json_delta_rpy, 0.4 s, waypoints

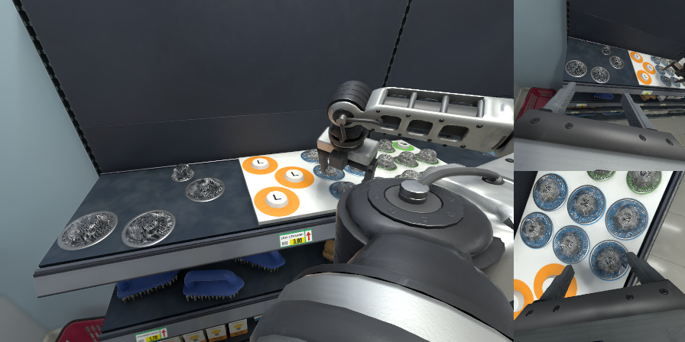R 135 -559 1081, -6 -42 -91, -98 19 -2, 97. L 373 -5 1247, 38 -73 -57, -84 -53 12, 83. Base. Head -58 33. Camera 86 -75 1373, 45 -71 -54, -85 -53 0

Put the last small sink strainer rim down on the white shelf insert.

{"right": {"position": {"x": 120.0, "y": 42.2, "z": 12.0}, "rotation": {"roll": 15.9, "pitch": -16.2, "yaw": -15.4}}, "left": {"position": {"x": 0.8, "y": -0.1, "z": -0.7}, "rotation": {"roll": 0.0, "pitch": 0.1, "yaw": 0.0}}}
